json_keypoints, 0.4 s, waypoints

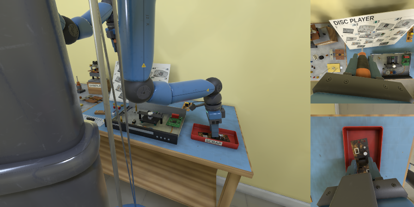R 115 -546 35, -9 -19 -98, -91 43 0, 36. L 612 -160 359, 20 -14 -97, -75 -66 -6, 29. Base. Camera -338 -132 436, 87 -24 -43, -26 -96 1
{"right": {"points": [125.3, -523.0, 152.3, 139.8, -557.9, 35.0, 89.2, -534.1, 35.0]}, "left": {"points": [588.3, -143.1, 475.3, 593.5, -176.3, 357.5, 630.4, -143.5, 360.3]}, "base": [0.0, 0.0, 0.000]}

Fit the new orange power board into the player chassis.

{"right": {"points": [174.1, -532.0, 193.6, 192.2, -558.3, 74.6, 137.8, -545.3, 76.7]}, "left": {"points": [588.3, -142.6, 475.6, 604.4, -166.2, 358.6, 619.4, -152.8, 359.7]}, "base": [0.0, 0.1, 0.000]}
